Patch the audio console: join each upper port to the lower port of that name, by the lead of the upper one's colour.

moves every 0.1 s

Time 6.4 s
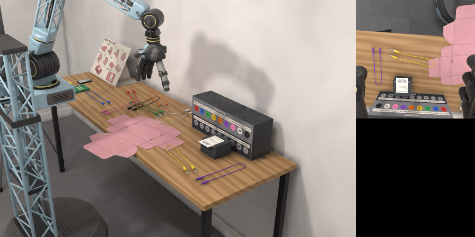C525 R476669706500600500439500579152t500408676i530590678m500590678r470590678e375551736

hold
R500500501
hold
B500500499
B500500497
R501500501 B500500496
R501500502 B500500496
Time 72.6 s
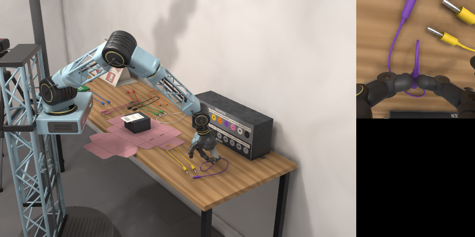C525 R539767697517596522434495575004t500484658i530594676m500511661r470595676e445620665

R484516518
R488516514
R493515509
R497513504
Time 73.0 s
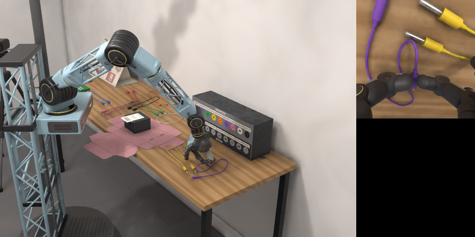C525 R534773703517596522434495575004t500484658i530594676m500511661r470595676e447620668

R499511501t500504497m500494496
R500509499t500501499m500498499
R500508499t500499500m500501500
R499507500
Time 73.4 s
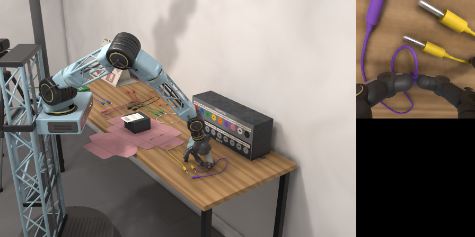C525 R534776703517596522434494575004t500484658i530596675m500512661r470595676e449623667

Rt500498500m500501500
Rm500502500
Rt500496500i500500501m500504500r500502499
R499503501t500494500i500510495m500508499r500511494
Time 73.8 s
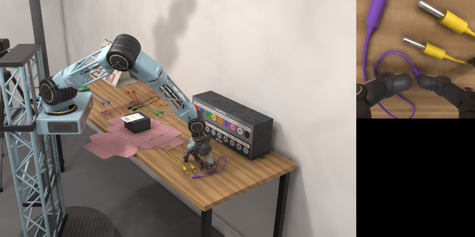C525 R534777703515596523435492575008t500482658i530597675m500514661r470595676e449624666

R499500500t500493500i500515492m500509499r500517491
R499493500t500495500i500515491m500506499r500517490
R498485499t500498500i500522484m500503500r500516489
R498478499i500514489r500514489
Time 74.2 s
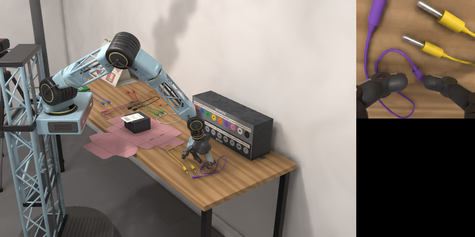C525 R533775703517596522434494575022t500476658i530615665m500521660r470613666e447621667

R498475498i500509493
R499475499r500507495
R498479499i500501499
R499485500
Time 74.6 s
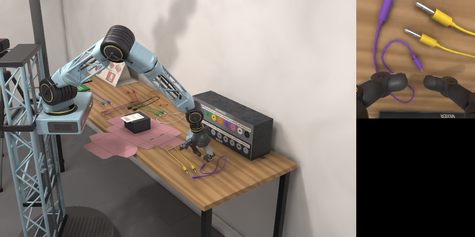C525 R532766702517596522434495575022t500476658i530624657m500521660r470624657e443615667

R500491500
hold
hold
R500500500
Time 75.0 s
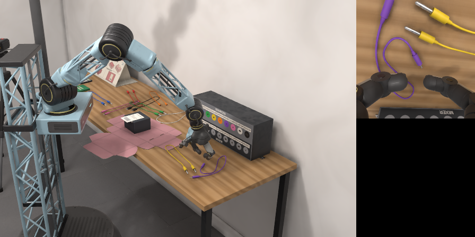C525 R532763702517596522434495575022t500476658i530624657m500521660r470624657e442614667

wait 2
R500501500500497500500
R500503500500494500500
R499507500500489500500
R499509501500484500500e504515487
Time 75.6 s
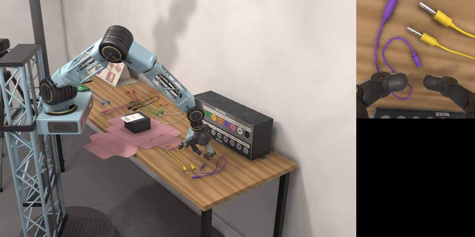C525 R532764702515596523428495570022t500476658i530624657m500521660r470624657e442616665

R500511501500481500500e505519485
R501511500500481500500e505521485
R499514501501482500500e505522486
R499515501501484500500e506521489
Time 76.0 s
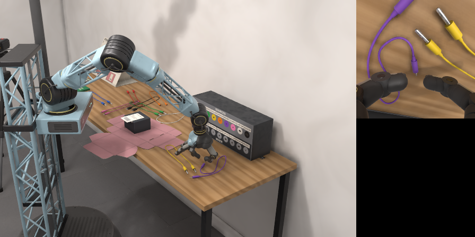C525 R532769702509596526412495548022t500476658i530624657m500521660r470624657e444624659

R500517501500489500500e507519492
R501519500500493500500e507517495
R499519500500497500500e507514497
R499516500
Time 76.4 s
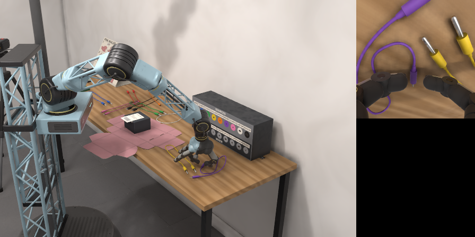C525 R532776703505596528407494537022t500476658i530624657m500521660r470624657e447632657

R500511500
R501507500
R501503500
hold
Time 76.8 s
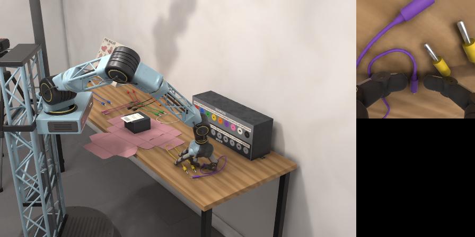C525 R532779703505596528407494537022t500476658i530624657m500521660r470624657e448634656

hold
Rt500503500m500496500
Rt500505500m500495500
Rm500495500
Rt500504500m500495500
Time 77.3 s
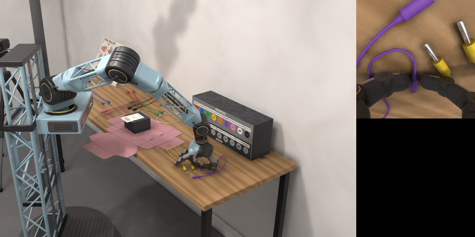C525 R532780703506596528407495537013t500480658i530624657m500517660r470624657e448634656

Rt500503500m500495500
Rt500503500m500495500
Rt500504500m500495500
Rt500504500m500495500
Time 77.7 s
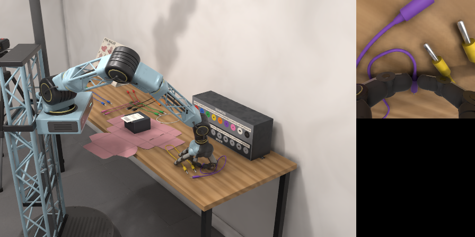C525 R532779703506596528407495537006t500483658i530624657m500512661r470624657e448634656

Rt500501499m500497498
Rt500501498i500496503m500495496r500497502
Rt500503498i500495504m500493496r500496504
Rt500504498r500495505
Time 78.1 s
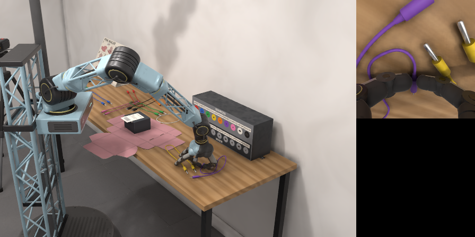C525 R532780703505596528407495537005t500483658i530621660m500511660r470622660e448634656

Ri500497503r500493505
Rt500505498i500496503r500496503
Ri500495504m500493497
Ri500494505m500492496
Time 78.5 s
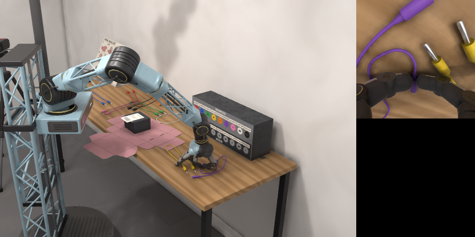C525 R532779703505596528407494537004t500484658i530618662m500511660r470613667e448634656

hold
R500501500t500505497i500493505r500504497
Rt500506497m500491495r500503497
hold
Rt500507496i500492505m500489494r500502499
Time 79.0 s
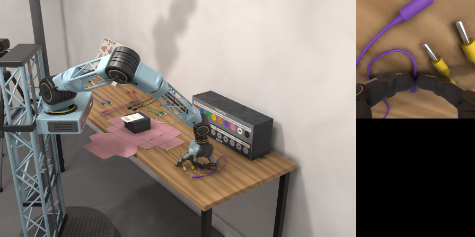C525 R532779703505596528407494537004t500484658i530616664m500511660r470611668e448634656

hold
R500499500t500508496i500492505m500487493r500502498
R500496500
R500493500t500509495i500493505m500486492r500497502
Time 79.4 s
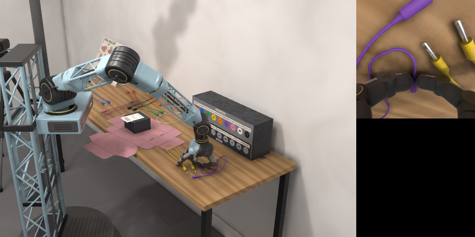C525 R532778703505596528407494537004t500484658i530611667m500511661r470613666e448633656

R500489500i500494504m500485491r500493504
R500484500i500494504r500492505
R500479500t500510494i500492504m500484490r500493504
R500480500i500492504m500483490r500493504
